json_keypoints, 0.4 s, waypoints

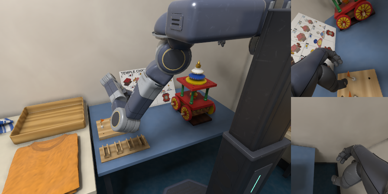R 512 -420 403, -1 0 -100, 87 -50 -1, 42, tips 15 18 124, 23 76 125, 6 75 125, -10 40 66, -21 39 60. L 457 262 91, -2 -2 -100, -36 93 -1, 43, tips 15 -18 124, 24 -76 125, 6 -76 125, -10 -40 66, -21 -39 60. Base. Camera -343 458 625, 82 -30 -49, -35 -94 -2
{"right": {"points": [513.3, -419.5, 523.0, 485.6, -404.2, 403.2, 539.3, -435.0, 402.9], "thumb": [14.7, 18.4, 124.2], "index": [23.4, 75.6, 125.1], "middle": [6.4, 75.0, 125.1], "ring": [-9.8, 40.4, 66.0], "little": [-21.4, 38.8, 59.7]}, "left": {"points": [459.2, 264.5, 210.9, 445.9, 291.8, 90.6, 468.9, 232.8, 91.3], "thumb": [14.9, -17.6, 123.9], "index": [23.5, -76.0, 125.2], "middle": [6.2, -76.0, 124.7], "ring": [-9.9, -40.2, 66.4], "little": [-21.4, -39.3, 60.2]}, "base": [0.0, 0.0, 0.000]}

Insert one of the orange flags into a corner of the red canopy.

{"right": {"points": [513.6, -419.6, 522.5, 486.0, -404.3, 402.7, 539.5, -435.1, 402.4], "thumb": [14.9, 18.6, 124.2], "ring": [-9.8, 40.3, 65.1], "little": [-21.2, 38.7, 59.7]}, "left": {"points": [455.8, 273.3, 204.5, 444.3, 302.9, 84.5, 466.6, 243.3, 84.5], "thumb": [14.9, -17.3, 123.9], "index": [23.5, -76.2, 125.2], "middle": [6.1, -76.2, 124.8], "ring": [-9.9, -40.2, 66.5], "little": [-21.1, -39.4, 60.2]}, "base": [0.1, 0.0, 0.000]}
